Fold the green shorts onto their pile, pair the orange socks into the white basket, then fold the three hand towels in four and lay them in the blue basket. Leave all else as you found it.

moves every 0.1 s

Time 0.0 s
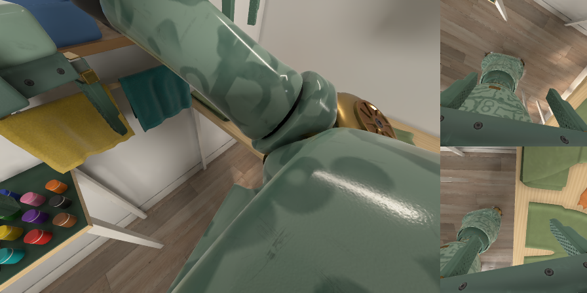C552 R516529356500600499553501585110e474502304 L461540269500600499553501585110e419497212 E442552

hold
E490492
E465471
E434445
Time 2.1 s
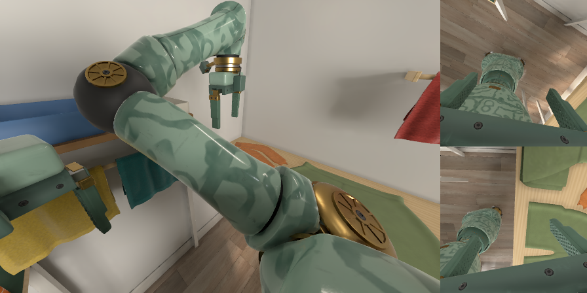C528 R518539353500600499554501584110e476512302 L462550267500600499555501584110e419507211 E443528

R500499499 E658495
E658495
E647495
E629496
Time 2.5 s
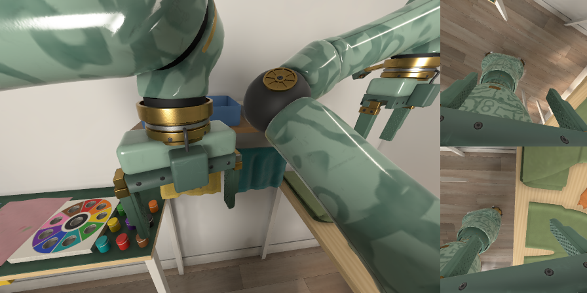C527 R594539316500600500595501532110e529513302 L497550284499600499595501532110e428507266 E482526

E603497
E571498
hold
hold
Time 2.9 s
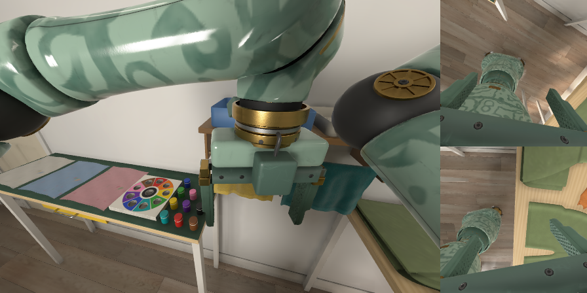C526 R617539284499600500600501502110e551513291 L515551283499600500600501502110e444507287 E499526

hold
hold
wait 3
E505500
E521500
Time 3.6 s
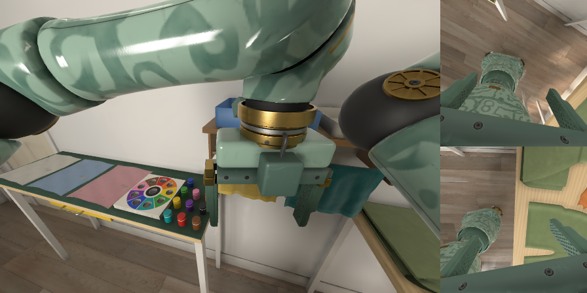C526 R619539282499600500600501500110e553513290 L516551283499600500600501500110e446507288 E501526

E548501
E581503
E611504
E635505
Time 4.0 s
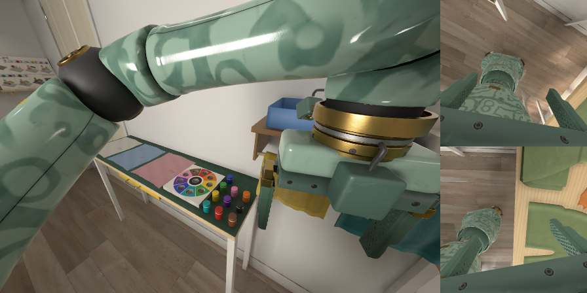C527 R631539239499600500594501465110e572513269 L535550275499600500594501465110e471507304 E521527

E651505
E656506
E652505
E638505
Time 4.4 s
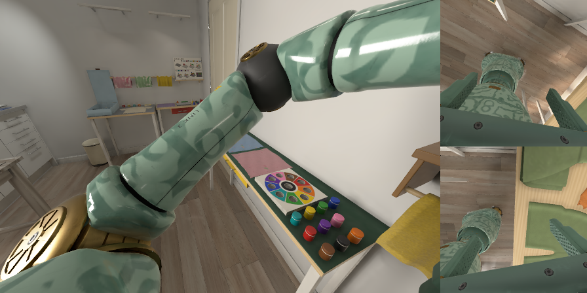C528 R617539165499600500559501419110e584512223 L558550249499600500559501419110e520507309 E554528

E614504
E583503
E550502
hold
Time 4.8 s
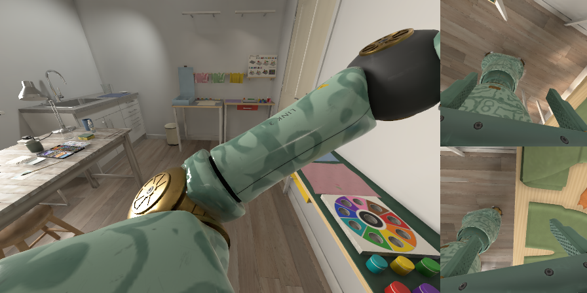C529 R582538123500600500519501402110e576512190 L563549224499600501519501402110e554506294 E579529

hold
hold
hold
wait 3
B500500497
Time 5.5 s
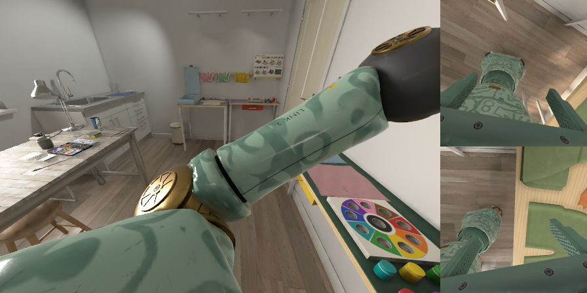C529 R580538122500600500518501402110e576512188 L563549223499600501517501402110e555506293 E580529

B500500492
B500501485
B500501479
B500502473
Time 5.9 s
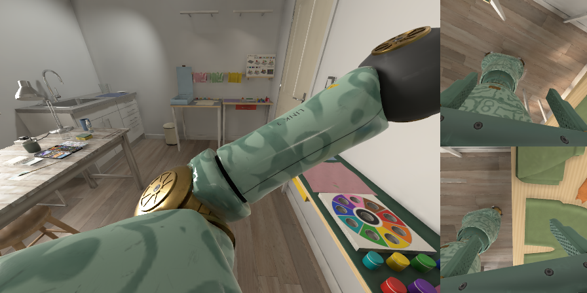C529 R580538122500600500518500402110e576512189 L563549223499600501517501402110e554506294 E580529

B500502468
B500502462
B500502457
B500503452
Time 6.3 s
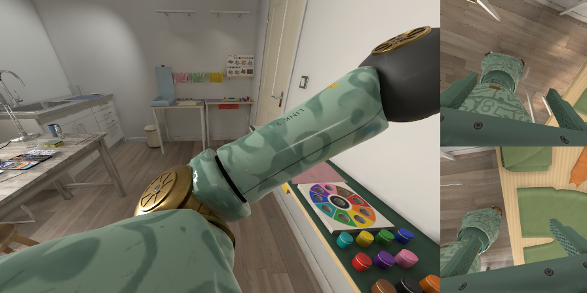C529 R580538122500600500518501402110e576512190 L563549223499600501517501402110e554506295 E580529

B500503446
B500503442
B500504438
B500504434
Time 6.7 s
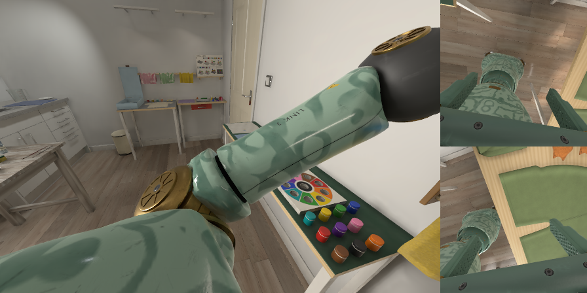C529 R580538122500600501518501402110e576512191 L563549223499600501517501402110e553506295 E580529

B500504429
L499500500 B500504427
B500504423
B501504421
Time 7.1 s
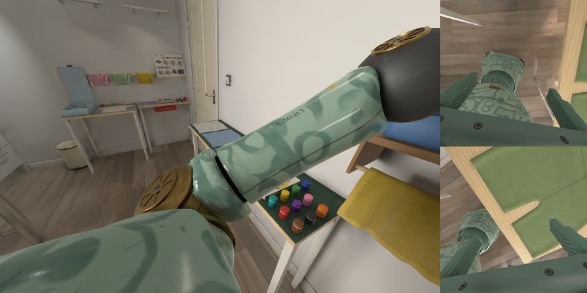C529 R580538122500600500518501402110e576512191 L563550223499600501517501402110e553506295 E580529

B501505419
B500505418
B500505416
B500505416
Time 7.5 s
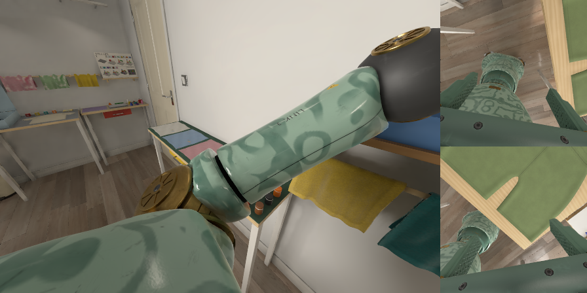C529 R580538122500600501518501402110e577512191 L563550223499600501517501402110e553506296 E580529

B500504415
B500504415
B501505416
B500505415
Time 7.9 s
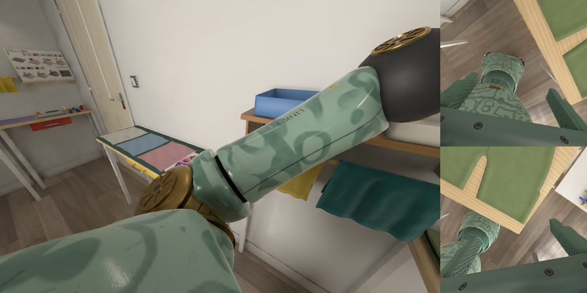C529 R580538122500600501518501402110e575512188 L563550223499600501517501402110e555506294 E580529

B500505418
B500505420
B500504421
B500504424
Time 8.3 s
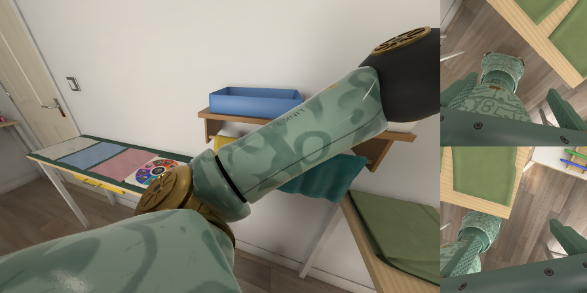C529 R580538122500600501518501402110e576512191 L563550223499600501517501402110e553506295 E580529

B501504427
B501504431
B500504435
B500504438
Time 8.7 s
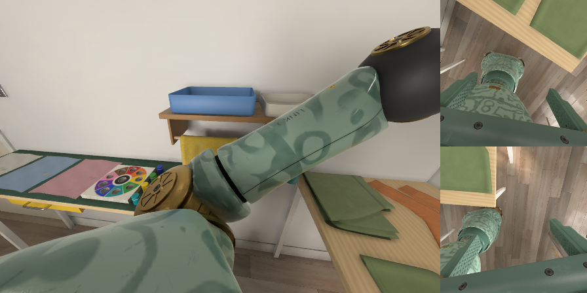C529 R580538122500600501518501402110e576512190 L562550223499600501517501402110e553506295 E580529

B500503443
B500502447
B500502452
B500503457
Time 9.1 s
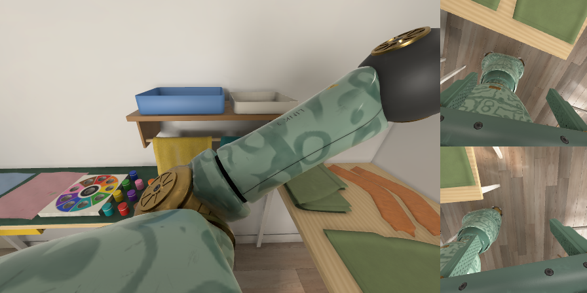C529 R580538122500600501518501402110e576512190 L562550223499600501517501402110e554506295 E580529

B500503463
B500502468
B500501474
B500501480
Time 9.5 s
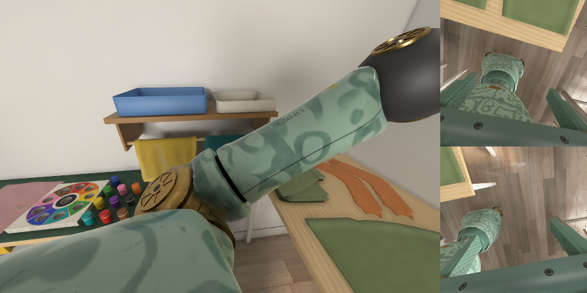C529 R580538122500600501518501402110e576512189 L563550223499600501517501402110e554506294 E580529

B500501486
B500500492
hold
hold
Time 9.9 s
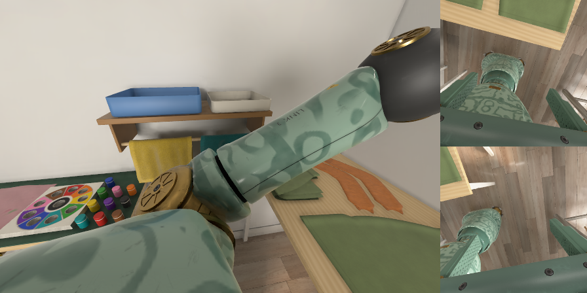C529 R580538122500600501518501402110e576512188 L563550223499600501517501402110e555506293 E580529

hold
hold
E495501
E479504
